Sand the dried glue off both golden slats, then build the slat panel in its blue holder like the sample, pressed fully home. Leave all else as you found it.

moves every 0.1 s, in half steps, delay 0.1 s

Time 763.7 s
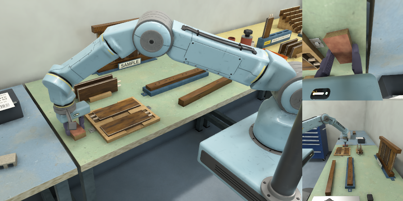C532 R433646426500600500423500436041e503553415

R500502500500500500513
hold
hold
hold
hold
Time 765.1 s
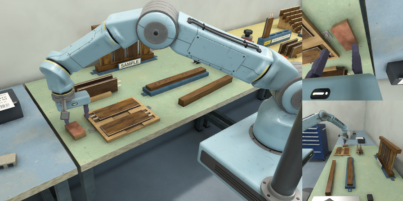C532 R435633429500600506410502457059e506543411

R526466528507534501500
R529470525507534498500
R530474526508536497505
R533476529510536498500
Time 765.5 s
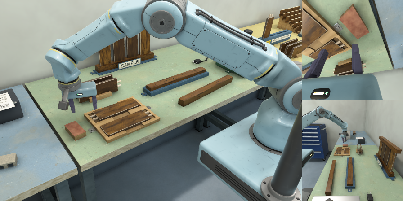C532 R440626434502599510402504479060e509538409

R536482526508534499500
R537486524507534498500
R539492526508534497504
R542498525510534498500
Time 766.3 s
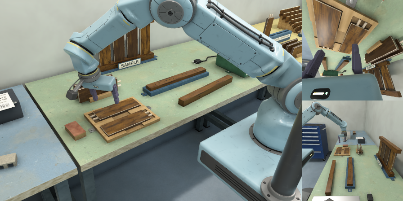C532 R457622445512597519406505533069e514530404

R545524518507534498500
R547530516508536497500
R545536512508534497500
R545540510508534499500
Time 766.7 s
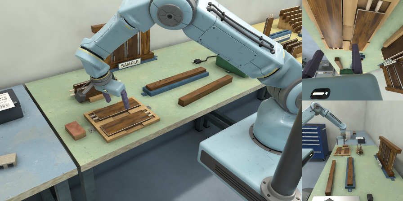C532 R469628449520596521420504560072e513532401

R539540507508534499500
R530540502507534498500
R519534503505528497500
R509514502
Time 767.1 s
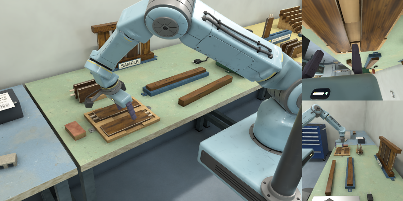C532 R476636450526594521436501577072e510536398

hold
hold
R500500500500500500500
R498508499
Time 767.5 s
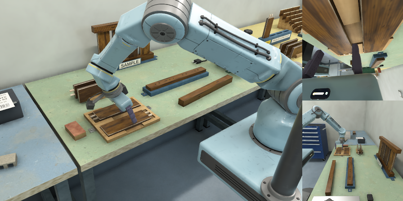C532 R477638450528594520441500580072e510538398

R497520495502500501500
R497528492
R498526496
R501518498500500500493
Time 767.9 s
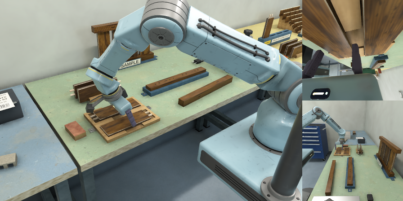C532 R477643449527594521441499581072e508541397

R504508495
R504502493
hold
R501500498
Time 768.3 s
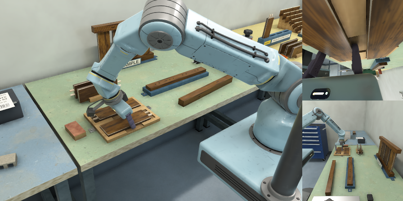C532 R477644448527594521441499581065e508541397

R501498498500500500460
R500500500500498500460
R500500500500500500490
R500500500500500500490
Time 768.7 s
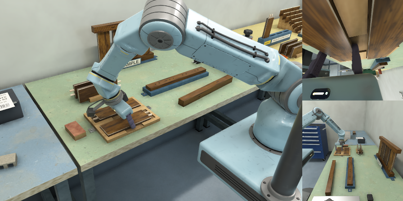C532 R477644448527594521440499580063e508541397

R500500500500500500490
hold
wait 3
R500486500e508484507
R502470504499502502500e513472509
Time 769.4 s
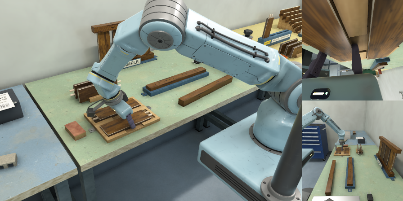C532 R477644448527594521440499580062e508541397

R511452518495510512500
R522442535494520522500
R532436554495524527500
R540438564496526526500
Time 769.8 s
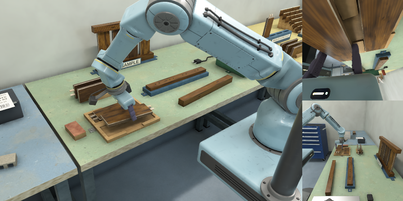C532 R480635452520596517447496585062e513531401

R546440572496526526500
R551446573498524527500
R554450576501526527500
R555454574501526527500
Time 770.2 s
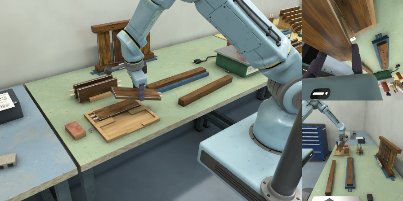C532 R490622468502599512466489593062e525516414

R556458575501524527500
R556462575501524527500
R556466575499524528500
R558470574501524527500
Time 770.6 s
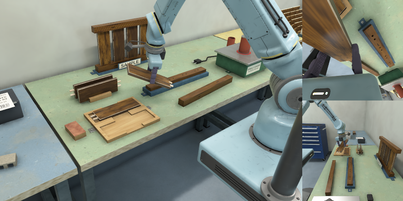C532 R504612486482597514490484598062e544503431

R561474574501524527500
R560476571501524527500
R560480568502524528500
R559484567502522528500e569492552
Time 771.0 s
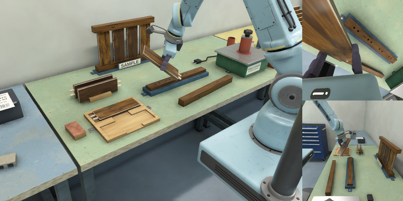C532 R517606502465592520512483598062e560499443

R560486568502522528500
R559490567504524530500
R563492565505524528500
R561496564505522528500
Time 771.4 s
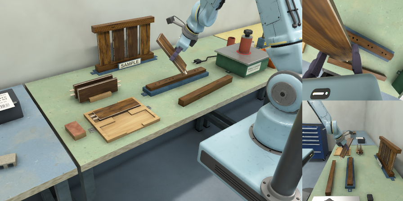C532 R528604515452583528530486594062e570499451

R560500562505524528500
R561502561506524529500
R558504555508522528500
R556506554511524528500
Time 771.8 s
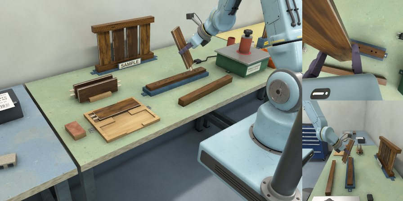C532 R542604529442571540549491587062e578502460

R552510547512524526500
R550512543512524526500
R545512539513524525500
R539512534514524523500
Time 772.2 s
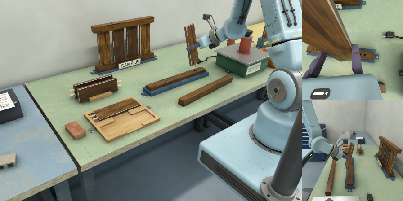C532 R555606541438552559567497574062e583509472

R530512526516526522500
R523510520517526517500
R513506509512516510500
R506502502505506504500
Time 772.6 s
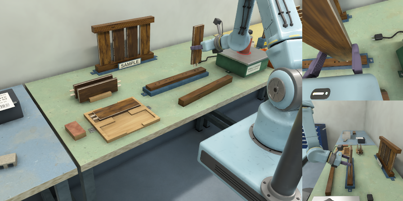C532 R561608546443537573579500561062e583514477

hold
hold
R506514502
R513526503502500501500
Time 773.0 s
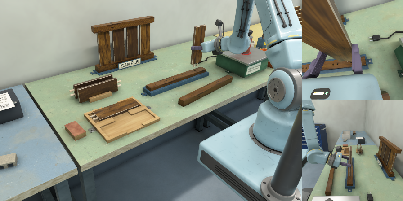C532 R562609546445534576581500559062e583515478

R510526504
R503518500
R498514499
R500514500
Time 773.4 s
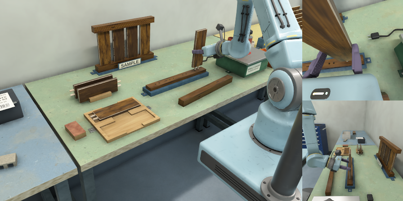C532 R564614547444534576581500559062e584519482

R500518500
R500528500
R497530500
hold
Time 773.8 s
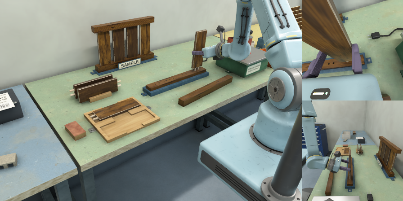C532 R564617547444532576581501559063e583523485

R498506499
hold
hold
R498502499
R498500499498498499510
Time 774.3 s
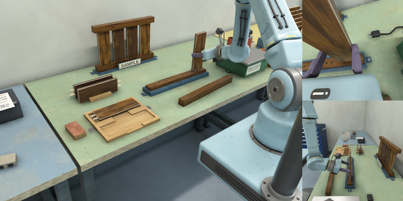C532 R564618547444532576581500559062e583523485

hold
R498498499498500499500
hold
R500498497
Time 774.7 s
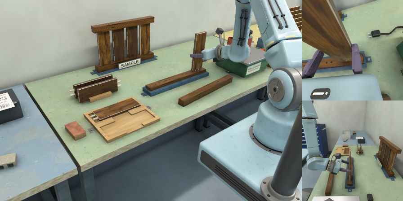C532 R564618547444533576581500559072e583522485

R509496487
R518492473498498499496
R510482461490488499500
R492474454480478501491
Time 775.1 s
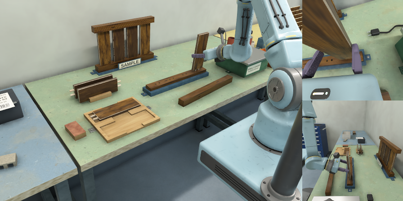C532 R566617544444534575580500560072e585521484

R469464431477472496500
R454456418479470490496
R449458419483468486500
R444462417486470483496
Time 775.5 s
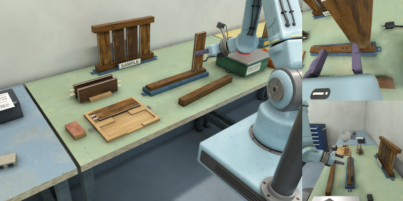C532 R561609531433546558568507573059e587509473

R434466417487470481500
R427470419490470481495
R422476425491468479500
R418480429493468478496
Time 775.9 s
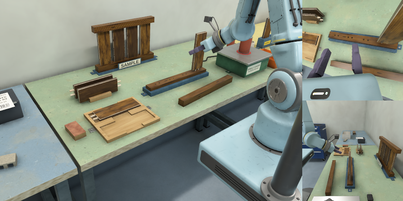C532 R547602513429560537551506586050e583498456

R415486437494470479500
R412492443497472479495
R408498447496470478500
R406502450496470478496
